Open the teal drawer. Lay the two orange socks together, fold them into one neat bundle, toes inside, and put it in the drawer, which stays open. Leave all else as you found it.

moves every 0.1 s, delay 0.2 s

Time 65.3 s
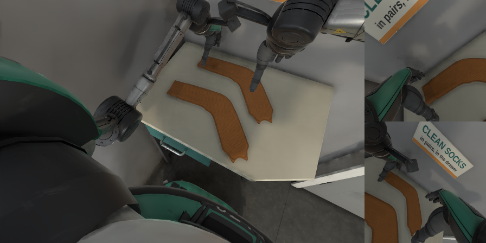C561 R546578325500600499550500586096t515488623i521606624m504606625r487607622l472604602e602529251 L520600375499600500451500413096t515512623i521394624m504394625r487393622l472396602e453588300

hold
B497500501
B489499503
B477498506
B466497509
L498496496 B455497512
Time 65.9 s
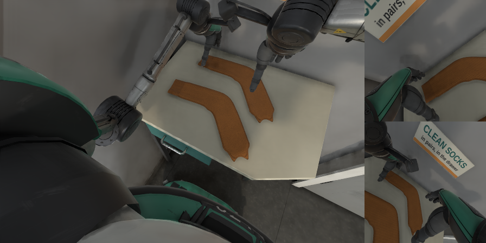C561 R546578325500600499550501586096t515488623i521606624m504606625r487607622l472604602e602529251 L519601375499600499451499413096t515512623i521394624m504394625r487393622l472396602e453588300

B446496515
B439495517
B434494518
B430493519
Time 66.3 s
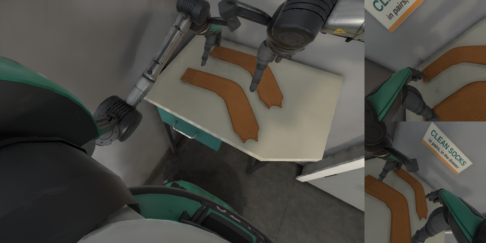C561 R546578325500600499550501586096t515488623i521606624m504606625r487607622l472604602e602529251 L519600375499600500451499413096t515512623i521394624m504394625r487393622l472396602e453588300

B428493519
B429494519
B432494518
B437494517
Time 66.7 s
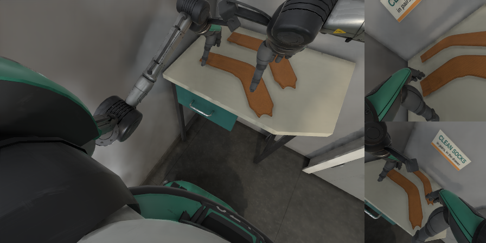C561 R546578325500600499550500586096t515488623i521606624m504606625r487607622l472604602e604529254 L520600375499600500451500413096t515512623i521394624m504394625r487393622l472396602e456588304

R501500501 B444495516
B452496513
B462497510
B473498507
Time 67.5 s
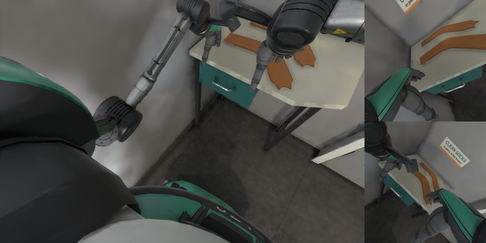C561 R547578326501600500550500586096t515488623i521606624m504606625r487607622l472604602e603529252 L520600375500600500451500413096t515512623i521394624m504394625r487393622l472396602e454588301

hold
hold
hold
hold
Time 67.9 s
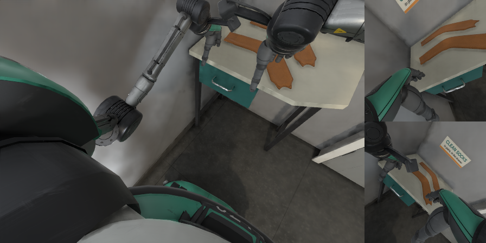C561 R546578325500600499550500586096t515488623i521606624m504606625r487607622l472604602e602529251 L520600375499600500451500413096t515512623i521394624m504394625r487393622l472396602e453588300

hold
L497501491503501497500t500499500i500501500r500503500l500502501
L493501481507503495500t500491502i500504501m500503500r500506500l500504502
L489502471511505492500t500499500i500501500m500502500r500502500l500501500
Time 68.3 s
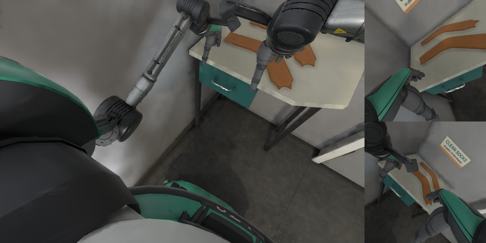C561 R546578325500600499550500586096t515488623i521606624m504606625r487607622l472604602e602529251 L519600375500600500451500413096t515512623i521394624m504394625r487393622l472396602e453588300

L487503466514506490500t500496501i500505501m500507500r500505500l500503502
L487505464515506489500t500494500i500507500m500511500r500505500l500505503
L488506465514506489500t500491500i500509500m500512500r500507500
L490508468514506489500t500489500i500511500m500511500r500510500l501507503
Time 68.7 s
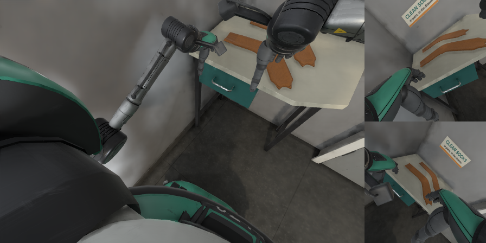C561 R546578325500600499550500586096t515488623i521606624m504606625r487607622l472604602e602529251 L516601364512598516446520418093t515507624i521400625m504399625r488400622l472399604e442595288

L493512473514506489500t500491501i500506501m500503500l500507503
L496519478515505489500t501477499i500513500m500507499r500509500l500509502
L499525484515503489500t500497500i500504500m500504500r500502500l500501500
L504535491515501488500t500500499i500503499m500505500r500505500l500503500
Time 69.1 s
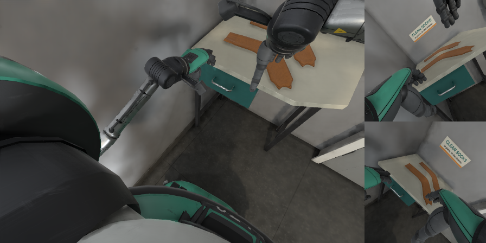C561 R546578325500600499550500586096t515488623i521606624m504606625r487607622l472604602e602529251 L513605353528590534445544429068t515493625i521411626m504410625r488410622l472408608e427597267

L510542498515500487500t499500500i500505500m500505501r500508500l500506500
L514549504515500487500t500497500i500505500m500505500r500506500
L517552508515500488500t500496500i500505500m500507500r500505500l500506500
L518553510515500488500t500497500i500505500r500505500l500506500
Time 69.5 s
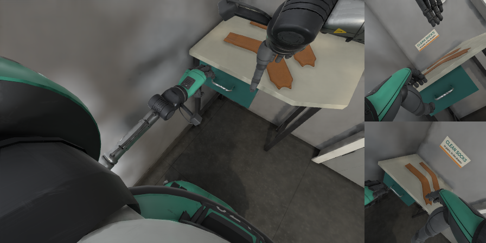C561 R546578325500600499550500586096t515488623i521606624m504606625r487607622l472604602e602529251 L516619351542575551452566442053t515487624i521419625m504418625r488418622l473416609e425597251

L517552510515500488500t500497500i500505500m500505500r500505500l500506500
L515545509513500489500t500496500i500505500m500505500r500505500l500506500
L512535507510500492500t500496500i500504500m500505500r500505500
L507519504505500495500t500496500
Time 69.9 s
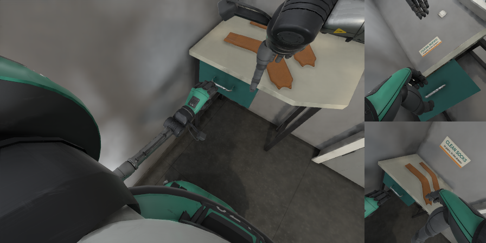C561 R546578325500600499550500586096t515488623i521606624m504606625r487607622l472604602e602529251 L522637354552557563463582456044t515483625i521425625m504424625r488423622l473423609e438601253

L502507501t500492499i500504500
Lt501485497i500508499m500504499
Lt499500500i500499500m499500500
Lt500505501m500499500
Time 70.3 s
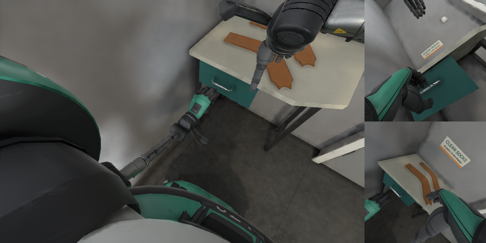C561 R546578325500600499550500586096t515488623i521606624m504606625r487607622l472604602e602529251 L526646356557547568470589464031t515476624i521430625m504429625r488428622l473426609e446602260

hold
L501500501
L507501507t500501500
L515502514
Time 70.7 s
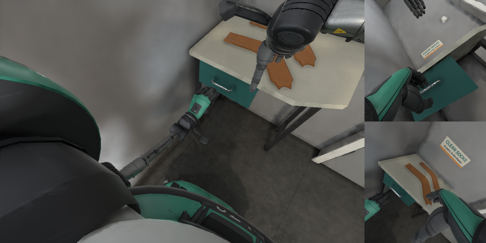C561 R546578325500600499550500586096t515488623i521606624m504606625r487607622l472604602e602529251 L526646357557547568470588464033t515477624i521429625m504429625r488428622l473426609e446602260

L519501519
L519502520
L519502520
L517502518
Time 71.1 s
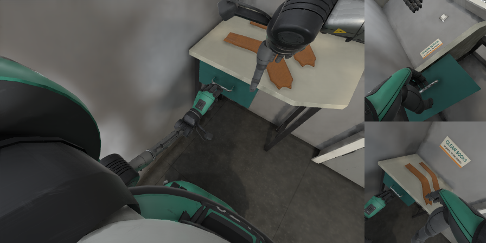C561 R546578325500600499550500586096t515488623i521606624m504606625r487607622l472604602e602529251 L531647362557547568470588464034t515478624i521429625m504429625r488428622l473426609e451602265

L511502511
Li500501500
hold
L500499500t500497500i500503500m500502500r500503500l500503500
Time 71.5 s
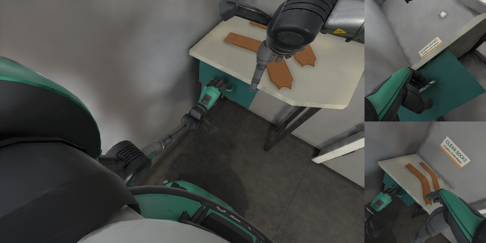C561 R546578325500600499550500586096t515488623i521606624m504606625r487607622l472604602e602529251 L537647368557547568470588464034t515478624i521428625m504428625r488428622l473426609e459600273

Lt500495500i500505500m500504500r500505500l500505500
Li500505500m500504500r500505500l500505500
Lt500496500i500503500m500504500r500500499l500505500
Lt500496500i500499500m500502500r500499500l500505500
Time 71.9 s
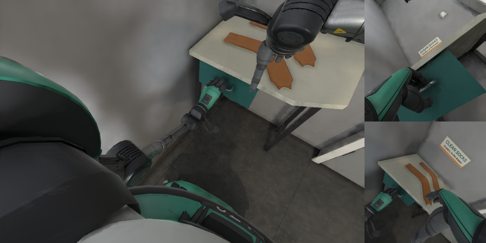C561 R546578325500600499550500586096t515488623i521606624m504606625r487607622l472604602e602529251 L537647368557547568470588464028t515474624i521431626m504431625r488431622l473430609e459600274

Lt500496500i500499500m500499500r500499500l500505500
Lt500496500l500505500
Lt500496500l500505500
Lt499496500l500499500
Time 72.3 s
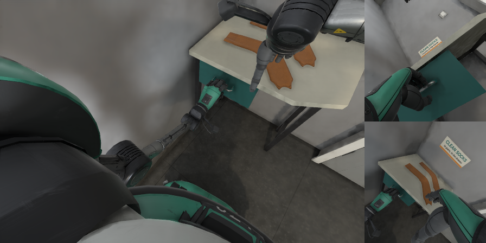C561 R546578325500600499550500586096t515488623i521606624m504606625r487607622l472604602e602529251 L537647368557547568470588464023t516469624i521431626m504431626r488430622l472436609e459600274

Lt499496500l500499500
Lt500496500
Lt500496500
Lt500496500
Lt500496500
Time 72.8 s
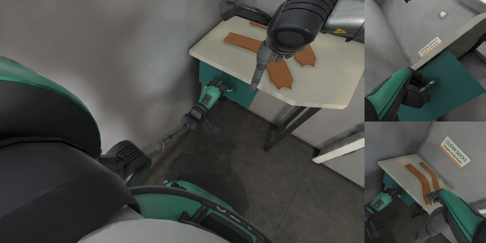C561 R546578325500600499550500586096t515488623i521606624m504606625r487607622l472604602e602529251 L537647368557547568470588464018t515464624i521431626m504430625r488430622l472436609e459600273

Lt500496500
Lt500499500i500502500
Lt501492496i500507498m500503499r500502499
Lt502480490i500514496m500507498r500504499
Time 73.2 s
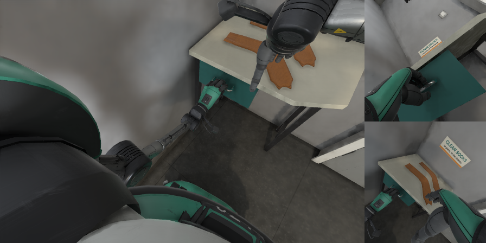C561 R546578325500600499550500586096t515488623i521606624m504606625r487607622l472604602e602529251 L537647368557547568470588464014t515459624i521431626m504430625r488430622l472436609e459600273

Lt504470483i499520494m500510497r500505499
Lt504473484i499520493m500509497r500505499l500501500
L498500498t504475485
L495500494m501508497r501505499l500503499
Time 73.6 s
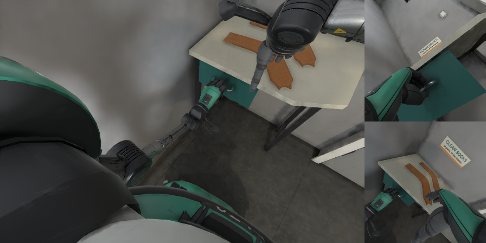C561 R546578325500600499550500586096t515488623i521606624m504606625r487607622l472604602e602529251 L537647368557547568470588464002t516451621i521434625m504433625r487431621l472435609e459600274

L491500489500500500500t504475485
L483500479
L476500471m500508497
L469500463
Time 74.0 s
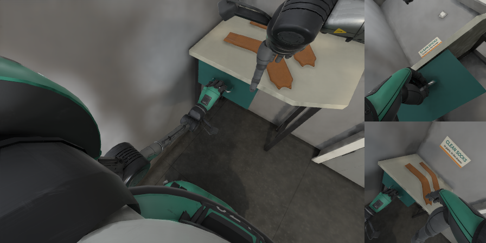C561 R546578325500600499550500586096t515488623i521606624m504606625r487607622l472604602e602529251 L536647367556547568470588464001t516451621i521435625m505434625r488432621l472436609e457601271

L466500459
L464499457
L464499457
L464499457
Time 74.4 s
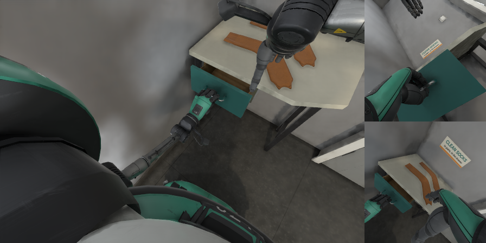C561 R546578325500600499550500586096t515488623i521606624m504606625r487607622l472604602e602529251 L525647354556547568469588464000t516450621i521435625m504435624r488432621l472436609e446602258

L465499457
L468499461e470486473
L472499465e473486480
L479499474500500499500e480489485
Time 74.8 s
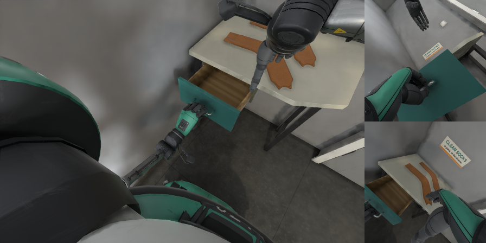C561 R546578325500600499550501586096t515488623i521606624m504606625r487607622l472604602e602529251 L511647337556548568469588464000t516451621i521436625m504435624r488433621l472436609e433599242

L485499482e489492489
L492499491e495496495
L497499496e498498498
Le499500500
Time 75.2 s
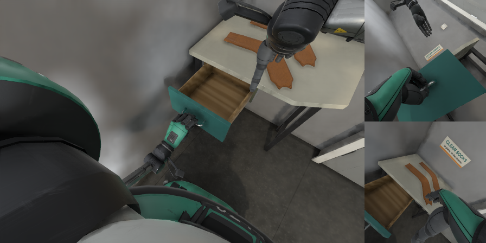C561 R546578325500600499550500586096t515488623i521606624m504606625r487607622l472604602e602529251 L502647326556547568469588464000t516451621i521437624m504436624r488433621l472437609e425594236

Lt504474484r500504499l501501500
hold
Lt502486493i500508498m500503499r500502499
Lt500501500i500500501m500499500r500499500l499500500
Li500499500l500499500
Lt500501500i500499500m500498500r500498500l500498500
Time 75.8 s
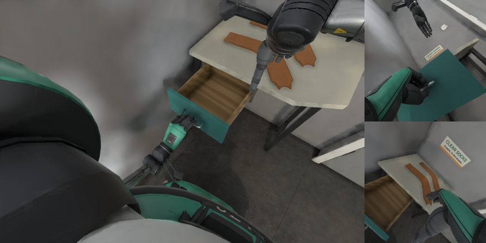C561 R546578325500600499550500586096t515488623i521606624m504606625r487607622l472604602e602529251 L501647325556547568469588464000t516451621i521437624m504437624r488434621l473437608e424594235

Lt500501499i500498499r500498500l500497500
Lt500502500i500498500m500498500r500497500l500497500
Lt500517501i500490500m500491500r500492500l500491500
Lt500522502i500490500m500490500l500493501
Lt499518502i500493500m500494500r500496500
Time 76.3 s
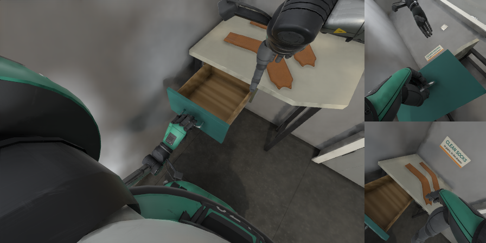C561 R546578325500600499550500586096t515488623i521606624m504606625r487607622l472604602e602529251 L501647325556547568470588464006t516455621i521434625m504434624r488431621l472434608e424594235

Li500499501m500500501r500501500
L496498495t500504501i500502501m500503501r500503500
L488494486i500504500m500503500r500504500
L485481483498500502500
